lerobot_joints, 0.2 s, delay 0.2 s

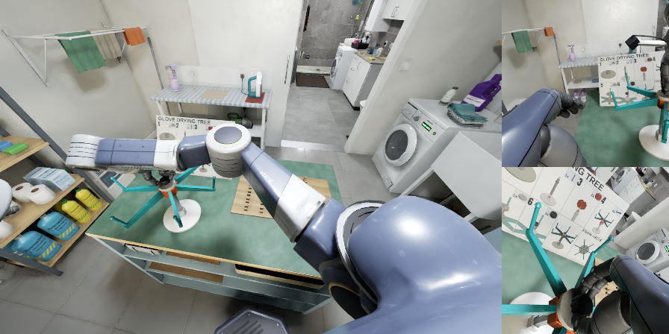R joints -16 94 -95 41 61 -105 108, 595 25 1095, -1 -4 -100, 56 -83 2, 23, tips 14 27 124, 23 65 125, 6 66 125, -10 43 56, -22 42 51. L joints 5 107 108 83 -56 -112 -86, 515 351 1169, 15 -58 -80, -92 21 -32, 96, tips 15 12 123, 21 -106 124, 4 -106 125, -13 -107 122, -28 -104 102. Torso joints 661. Base. Camera 106 -40 1527, 63 -36 -69, -50 -87 0
{"right_j1.pos": -16.0, "right_j2.pos": 94.0, "right_j3.pos": -94.8, "right_j4.pos": 41.5, "right_j5.pos": 60.7, "right_j6.pos": -105.2, "right_j7.pos": 107.8, "right_grip.pos": 24, "right_thumb_x.pos": 14.5, "right_thumb_y.pos": 26.8, "right_thumb_z.pos": 123.9, "right_index_x.pos": 23.3, "right_index_y.pos": 64.7, "right_index_z.pos": 124.7, "right_middle_x.pos": 5.7, "right_middle_y.pos": 65.7, "right_middle_z.pos": 125.0, "right_ring_x.pos": -10.5, "right_ring_y.pos": 43.3, "right_ring_z.pos": 55.6, "right_little_x.pos": -22.1, "right_little_y.pos": 41.9, "right_little_z.pos": 50.9, "left_j1.pos": 5.2, "left_j2.pos": 106.8, "left_j3.pos": 107.7, "left_j4.pos": 83.0, "left_j5.pos": -56.4, "left_j6.pos": -112.2, "left_j7.pos": -86.4, "left_grip.pos": 100, "left_thumb_x.pos": 15.0, "left_thumb_y.pos": 12.1, "left_thumb_z.pos": 123.1, "left_index_x.pos": 21.1, "left_index_y.pos": -105.7, "left_index_z.pos": 124.2, "left_middle_x.pos": 4.0, "left_middle_y.pos": -106.3, "left_middle_z.pos": 125.3, "left_ring_x.pos": -12.5, "left_ring_y.pos": -106.9, "left_ring_z.pos": 121.6, "left_little_x.pos": -28.1, "left_little_y.pos": -104.4, "left_little_z.pos": 102.2, "t1.pos": 661.5, "forward.pos": 0.0, "left.pos": 0.0, "turn_left.pos": 0.0}

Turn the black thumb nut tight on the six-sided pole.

{"right_j1.pos": -10.4, "right_j2.pos": 95.4, "right_j3.pos": -95.9, "right_j4.pos": 51.8, "right_j5.pos": 61.0, "right_j6.pos": -99.7, "right_j7.pos": 102.0, "right_grip.pos": 31, "right_thumb_x.pos": 14.0, "right_thumb_y.pos": 23.4, "right_thumb_z.pos": 124.2, "right_index_x.pos": 23.4, "right_index_y.pos": 67.9, "right_index_z.pos": 124.9, "right_middle_x.pos": 5.7, "right_middle_y.pos": 70.0, "right_middle_z.pos": 125.1, "right_ring_x.pos": -10.5, "right_ring_y.pos": 42.3, "right_ring_z.pos": 55.6, "right_little_x.pos": -21.7, "right_little_y.pos": 41.9, "right_little_z.pos": 50.8, "left_j1.pos": 5.1, "left_j2.pos": 106.9, "left_j3.pos": 107.6, "left_j4.pos": 83.2, "left_j5.pos": -56.5, "left_j6.pos": -112.3, "left_j7.pos": -86.4, "left_grip.pos": 100, "left_thumb_x.pos": 15.0, "left_thumb_y.pos": 12.0, "left_thumb_z.pos": 123.1, "left_index_x.pos": 21.1, "left_index_y.pos": -105.7, "left_index_z.pos": 124.2, "left_middle_x.pos": 4.0, "left_middle_y.pos": -106.2, "left_middle_z.pos": 125.3, "left_ring_x.pos": -12.6, "left_ring_y.pos": -106.9, "left_ring_z.pos": 121.6, "left_little_x.pos": -28.2, "left_little_y.pos": -104.4, "left_little_z.pos": 102.2, "t1.pos": 660.7, "forward.pos": 0.1, "left.pos": 0.0, "turn_left.pos": 0.0}
